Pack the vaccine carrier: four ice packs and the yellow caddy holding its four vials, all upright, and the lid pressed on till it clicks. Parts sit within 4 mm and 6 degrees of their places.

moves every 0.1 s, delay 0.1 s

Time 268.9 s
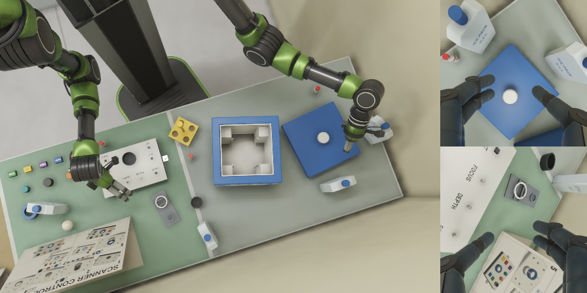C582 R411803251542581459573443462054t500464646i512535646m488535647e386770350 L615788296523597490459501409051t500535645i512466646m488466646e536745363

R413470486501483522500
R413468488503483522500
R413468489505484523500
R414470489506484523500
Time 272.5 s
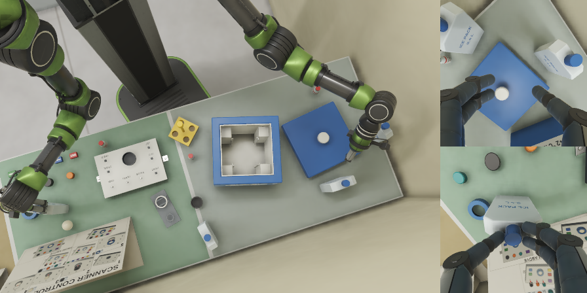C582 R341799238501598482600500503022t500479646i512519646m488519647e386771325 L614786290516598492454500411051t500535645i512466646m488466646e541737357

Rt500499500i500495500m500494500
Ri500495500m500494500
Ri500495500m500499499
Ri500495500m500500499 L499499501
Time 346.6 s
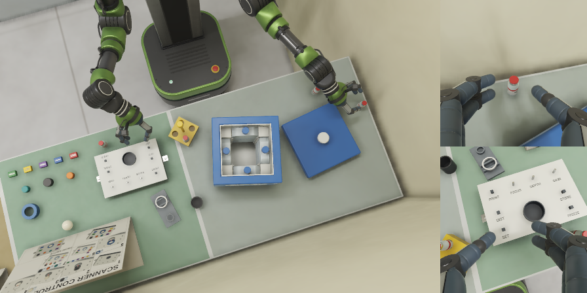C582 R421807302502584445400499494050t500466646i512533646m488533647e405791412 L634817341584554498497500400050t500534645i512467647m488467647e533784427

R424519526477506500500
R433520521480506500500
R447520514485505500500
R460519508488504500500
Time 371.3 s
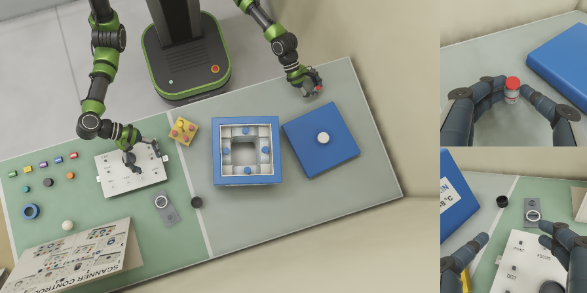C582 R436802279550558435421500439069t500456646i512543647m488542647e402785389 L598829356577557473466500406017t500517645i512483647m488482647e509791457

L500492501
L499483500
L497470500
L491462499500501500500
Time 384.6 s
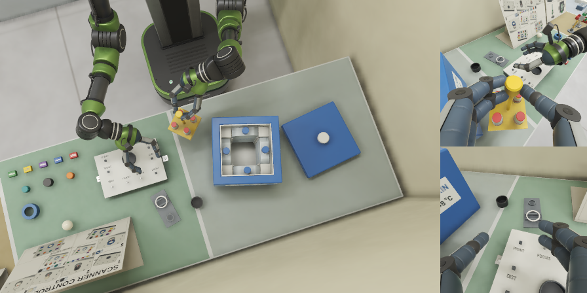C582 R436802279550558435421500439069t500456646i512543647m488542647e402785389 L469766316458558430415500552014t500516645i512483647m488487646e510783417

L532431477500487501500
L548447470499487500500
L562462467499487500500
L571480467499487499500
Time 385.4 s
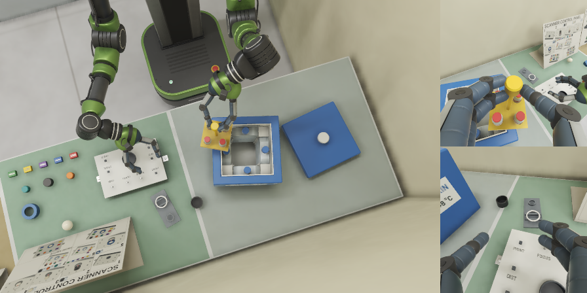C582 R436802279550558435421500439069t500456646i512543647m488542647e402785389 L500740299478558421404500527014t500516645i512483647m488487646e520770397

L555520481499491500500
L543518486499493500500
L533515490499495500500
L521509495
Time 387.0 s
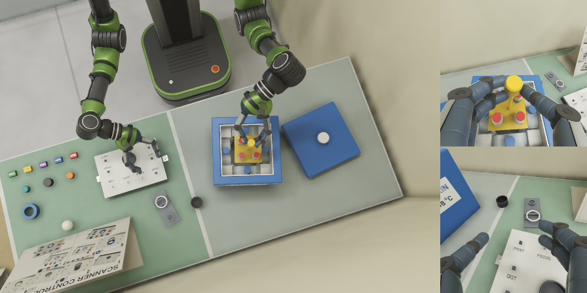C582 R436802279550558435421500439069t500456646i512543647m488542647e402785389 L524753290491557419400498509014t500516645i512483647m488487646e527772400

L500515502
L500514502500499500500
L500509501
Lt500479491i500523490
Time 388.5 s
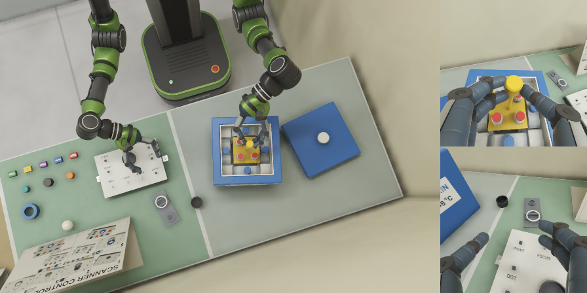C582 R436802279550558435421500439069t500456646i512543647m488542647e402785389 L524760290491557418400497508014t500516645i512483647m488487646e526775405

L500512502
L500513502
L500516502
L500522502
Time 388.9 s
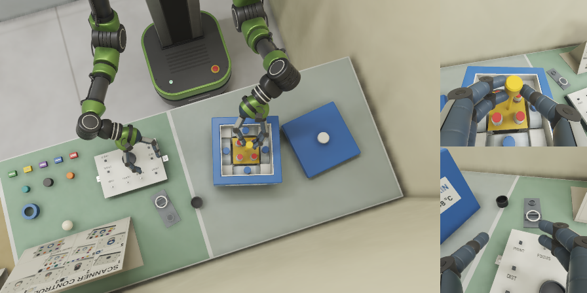C582 R436802279550558435421500439069t500456646i512543647m488542647e402785389 L524765290491557418400496508014t500516645i512483647m488487646e525776407

L500529501
L500536501
L500541501
L500543502
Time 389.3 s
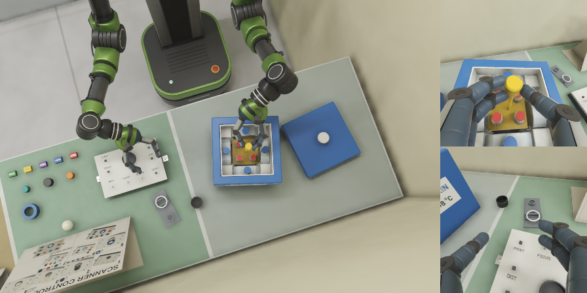C582 R436802279550558435421500439069t500456646i512543647m488542647e402785389 L524773290491557418400496508014t500516645i512483647m488487646e524778410

L500543502
L500539502
L500532502
L500525502
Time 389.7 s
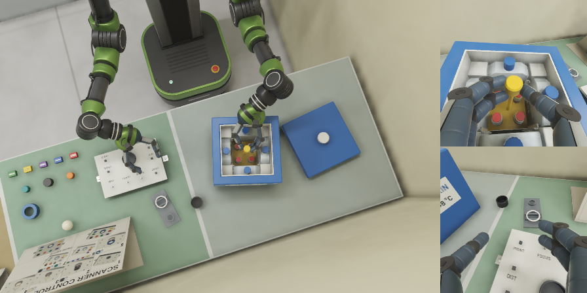C582 R436802279550558435421500439069t500456646i512543647m488542647e402785389 L524787290491557418400496508014t500516645i512483647m488487646e523781414

L500518502
L500510501
hold
hold
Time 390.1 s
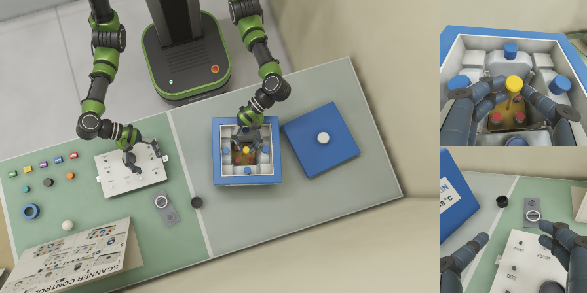C582 R436802279550558435421500439069t500456646i512543647m488542647e402785389 L524794290491557418400496508014t500516645i512483647m488487646e522782416

hold
Lt500484494i500518493m500511496
L501499502t500495498i500506498m500504499
Lt500501500i500499500m500499500
L501498503t500502500i500498500m500498500
L500493505t500503500i500497500m500496500
L501488508t500504500i500496500m500496500
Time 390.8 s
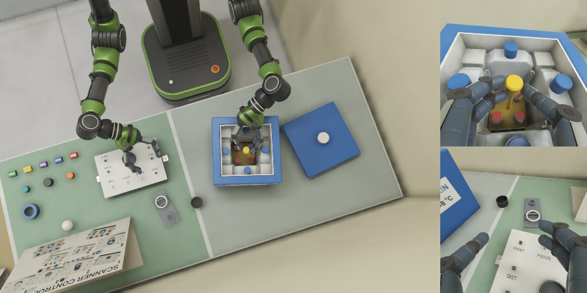C582 R436802279550558435421500439069t500456646i512543647m488542647e402785389 L524794291491557418400496508018t500519645i512481647m488486646e523782416

L501482511t500512500i500489500m500485500
L502477514t500519500i500482499m500478500
L502471517t500521500i500480499m500476500
L506466520500499500500
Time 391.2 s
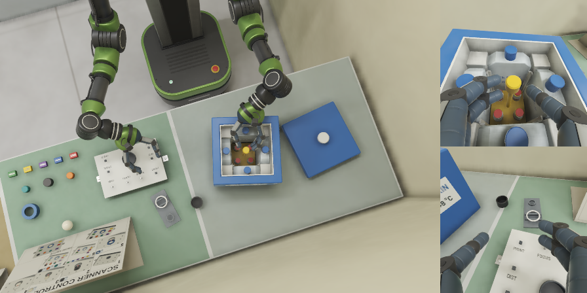C582 R436802279550558435421500439069t500456646i512543647m488542647e402785389 L524790293491557418400496508039t500529646i512472647m488474647e522782417

L518461523499496500500i500492500
L533460524499492500500
L552467523499487500500
L567477521499483500500
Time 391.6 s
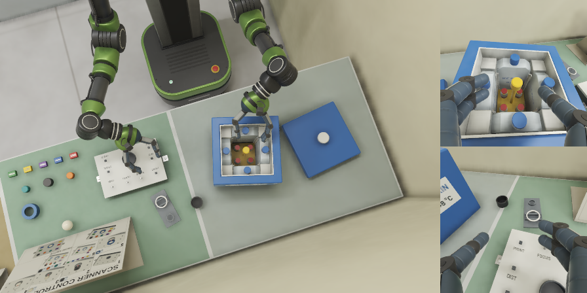C582 R436802279550558435421500439069t500456646i512543647m488542647e402785389 L528778300494557418400497505069t500543645i512458647m488458646e524783419

L578491519499480500500
L582503516499478501500
L581516514499477500500
L578527513500476500500
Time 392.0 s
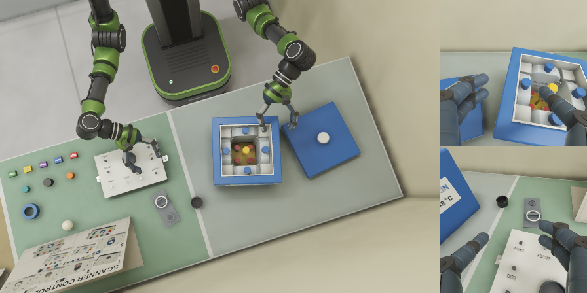C582 R436802279550558435421500439069t500456646i512543647m488542647e402785389 L551774306510556418401496485069t500544645i512457647m488457646e528783422

L572539512500477499500
L566550512501477499500
L557559511501478498500
L549563510502478498500
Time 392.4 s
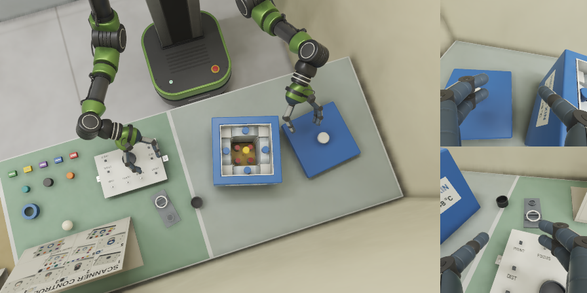C582 R436802279550558435421500439069t500456646i512543647m488542647e402785389 L575784309530556423408496462069t500544645i512457647m488457646e530785426

L540560509502481498500
L533554509502483498500
L525545507501487498500
L518534506501490498500
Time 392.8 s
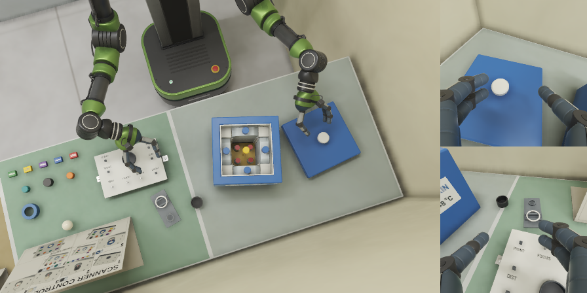C582 R436802279550558435421500439069t500456646i512543647m488542647e402785389 L590803312546557432418498443069t500544645i512457647m488457646e529786430

L511521504
hold
hold
L500500501500499500500
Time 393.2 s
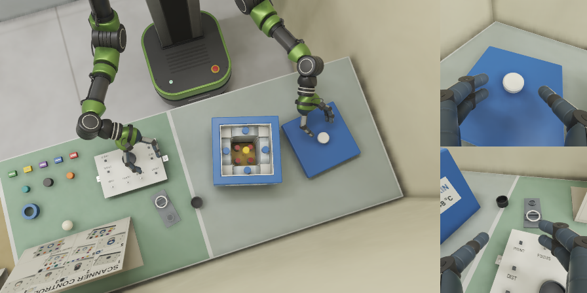C582 R436802279550558435421500439069t500456646i512543647m488542647e402785389 L595812314553557437423500436069t500544645i512457647m488457646e529786430

hold
hold
hold
hold
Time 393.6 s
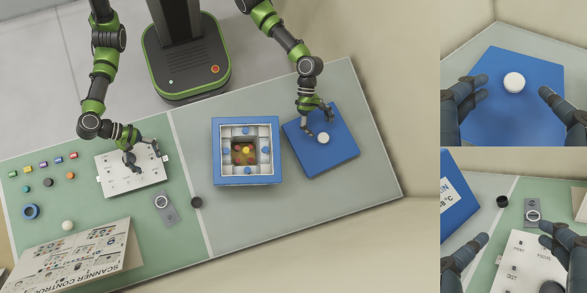C582 R436802279550558435421500439069t500456646i512543647m488542647e402785389 L595812314553557437424500435069t500544645i512457647m488457646e529786430

hold
hold
L499499500
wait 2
L503507497t500495500i500505500m500505500
L507514493
L509519489t500495500i500505500m500505500
L510521488t500495500i500505500m500505500
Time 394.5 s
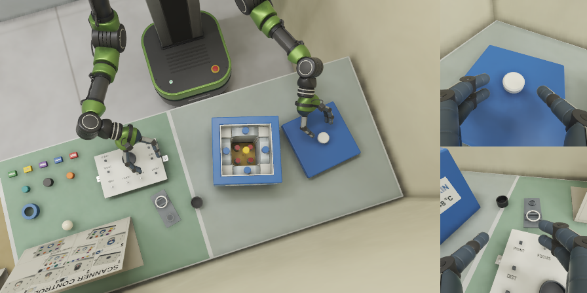C582 R436802279550558435421500439069t500456646i512543647m488542647e402785389 L596814312553557437424500435063t500541645i512460647m488460646e529786429

L510521488t500495500i500505500m500505500
L510519489t500495500i500505500m500505500
L508517491t500495500i500505500m500505500
L507514493t500495500i500505500m500505500
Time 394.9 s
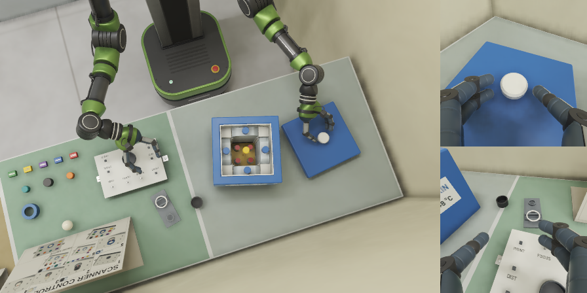C582 R436802279550558435421500439069t500456646i512543647m488542647e402785389 L599821308553557437424500435053t500535645i512465647m488465646e533784425

L504509496t500495500i500505500m500505500
L503504498t500495500i500505500m500505500
Lt500498500i500505500m500505500
Lt500501500i500506500m500505500
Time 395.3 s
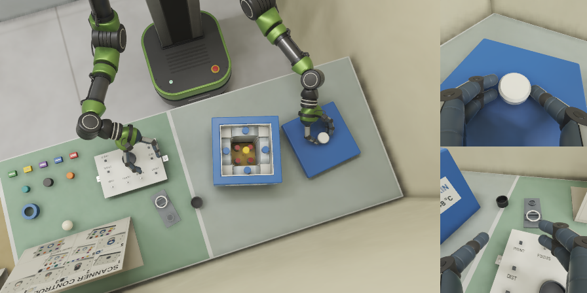C582 R436802279550558435421500439069t500456646i512543647m488542647e402785389 L601825306553557437424500435043t500530646i512471647m488471647e535782423

L500500501t500501500i500501500m500505500
Lm500505500
Lm500505500
Lm500505500
Lm500505500
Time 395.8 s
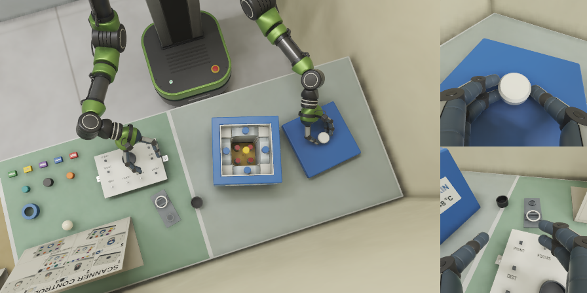C582 R436802279550558435421500439069t500456646i512543647m488542647e402785389 L601825306553557437424500435039t500531646i512472647m488478647e535782422

Lt500495499i500504499m500503499
Lt500486496i500511497m500509497
Lt500477493i500518495m500516494
Lt500476491i500519494m500517493
Lt500483495i500515496m500513496
L499497501t500485495m500512496
L500491501t500485496
L500482501
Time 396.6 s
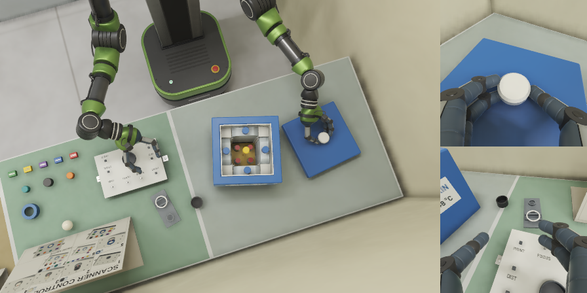C582 R436802279550558435421500439069t500456646i512543647m488542647e402785389 L601825306553557437424500435034t500528645i512474646m488480646e535782422

L500469501t500483495
L500458501500501500500t500481494i500517495m500514495
L499445503500504500500t500479493i500519494m500516494
L499434503500507500500t500478493i500520494m500517494
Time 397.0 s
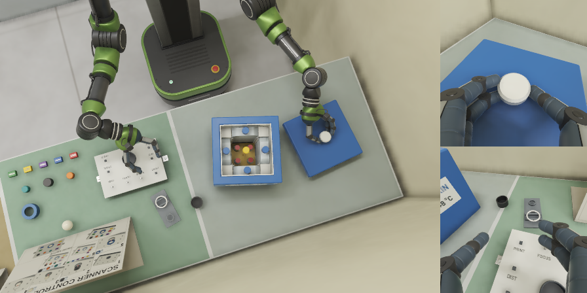C582 R436802279550558435421500439069t500456646i512543647m488542647e402785389 L601818306553557437424500435034t500528645i512474646m488480646e534782423

L497425505500510499500
L494419505500511500500
L489416505500513500500
L481415502500514500500
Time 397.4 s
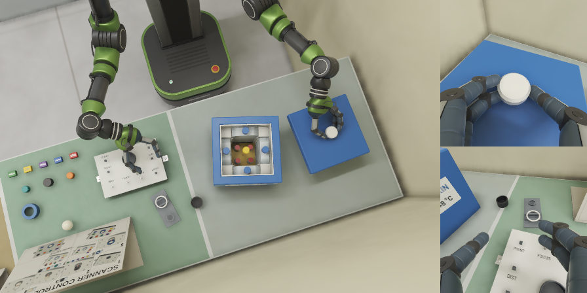C582 R436802279550558435421500439069t500456646i512543647m488542647e402785389 L600797307547557433418500442033t500527645i512474646m488481646e537781422

L468422498500514500500
L455431493500512500500
L440446488500511500500
L428460485500509500500
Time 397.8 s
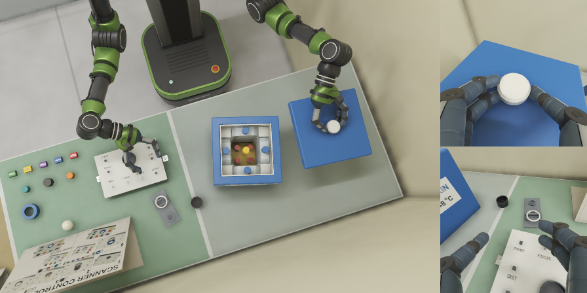C582 R437802279550558435421500439069t500456646i512543647m488542647e402785389 L592772306537557427411500455033t500527645i512474646m488481646e540778417

L421474483500508500500
L417484482499506500500
L416493481499506500500
L417499482499505500500
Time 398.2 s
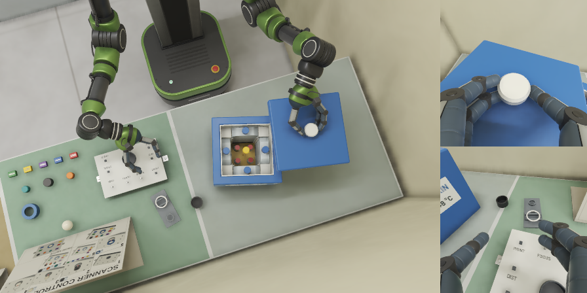C582 R436802279550558435421500439069t500456646i512543647m488542647e402785389 L569762301531557424407500463033t500527645i512474646m488481646e534778413

L419505482499505500500
L422509483499505500500
L430513485
L440515488500504500500
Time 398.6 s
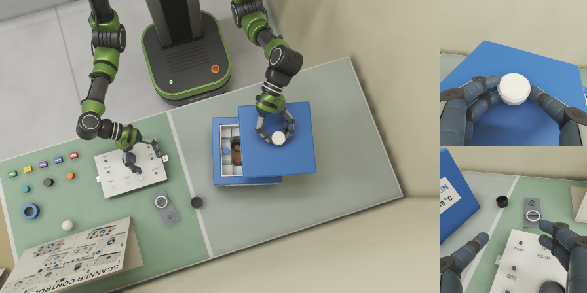C582 R436802279550558435421500439069t500456646i512543647m488542647e402785389 L543763294527557422405500467033t500527645i512474646m488481646e524780412

L454515491
L466513494
L479508497
L489504499499501500500
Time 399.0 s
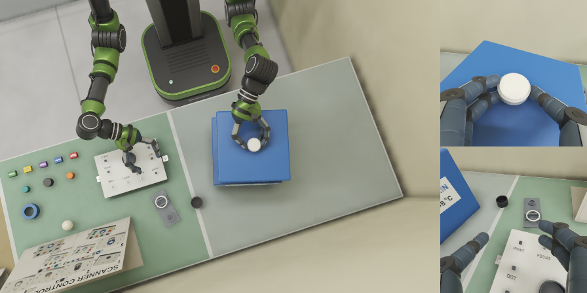C582 R436802279550558435421500439069t500456646i512543647m488542647e402785389 L526768290525557422405500470033t500527645i512474646m488481646e518781413

hold
hold
hold
hold
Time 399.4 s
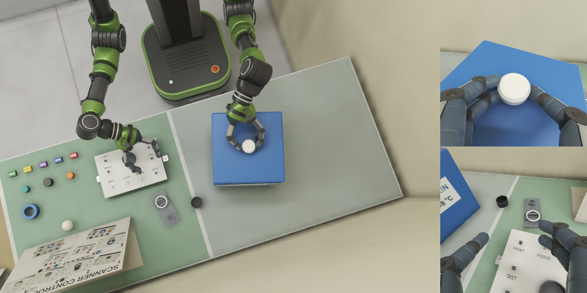C582 R436802279550558435421500439069t500456646i512543647m488542647e402785389 L523770290524556421404500471033t500527645i512474646m488481646e517781413

hold
hold
L501498503
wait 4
L500502501499500500500
L500506501498500500500
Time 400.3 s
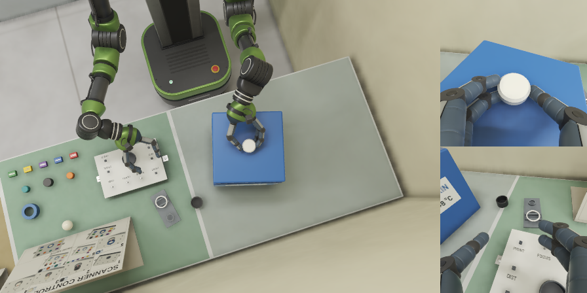C582 R436802279550558435421500439069t500456646i512543647m488542647e402785389 L524769290524556421404500471033t500527645i512474646m488481646e517781413

L499510501497500500500
L499510501497499500500
L499510502497499499500
L500508502
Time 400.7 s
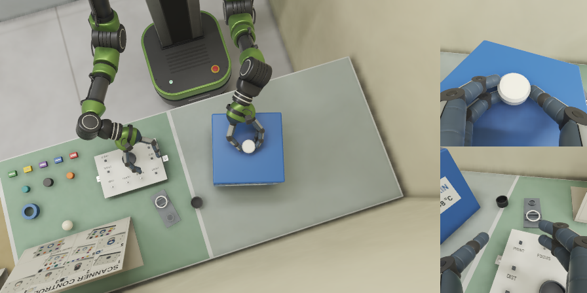C582 R436802279550558435421500439069t500456646i512543647m488542647e402785389 L523772290524555420404499471033t500527645i512474646m488481646e516782415

L500508502
L500507501
L500507501
L500507502
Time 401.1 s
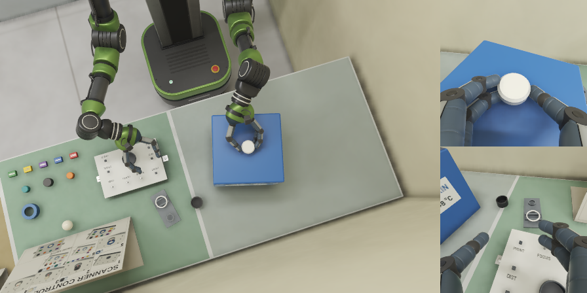C582 R436802279550558435421500439069t500456646i512543647m488542647e402785389 L523775290525553419405500470033t500527645i512474646m488481646e516783417

L500507502
L500508502
L500511502
L500513502i500521493
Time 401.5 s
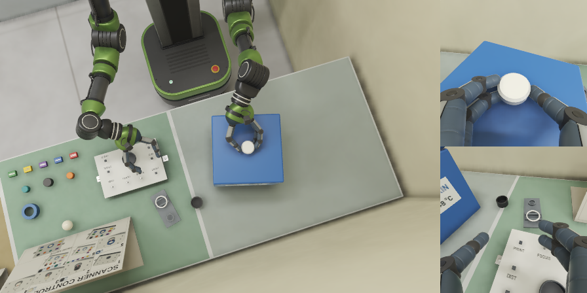C582 R436802279550558435421500439069t500456646i512543647m488542647e402785389 L523776290525552418405500470033t500527645i512474647m488481646e516783418

L500516502
L500518502t500478492i500519494
hold
L500517501
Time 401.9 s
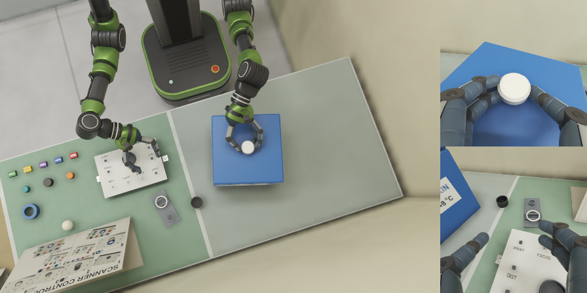C582 R436802279550558435421500439069t500456646i512543647m488542647e402785389 L523777290526551418405500470033t500527645i512474646m488481645e516784419

hold
hold
L500513501
L500509501
L501506501
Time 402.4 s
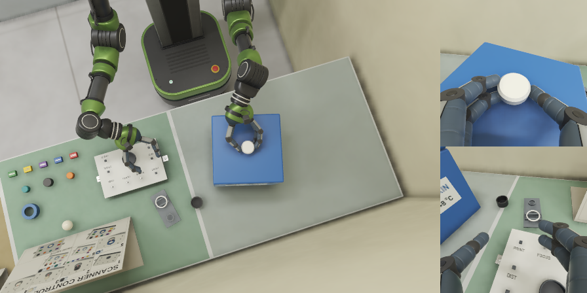C582 R436802279550558435421500439069t500456646i512543647m488542647e402785389 L523777290526551418405501470033t500527644i512474646m488481645e516784419

L501502501
L501498501
L501495501
hold
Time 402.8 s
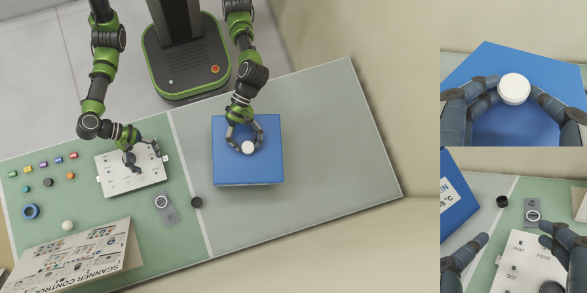C582 R436802279550558435421500439069t500456646i512543647m488542647e402785389 L523777290525552419405500470033t500527644i512474646m488481645e516783418

L501495502
hold
hold
hold
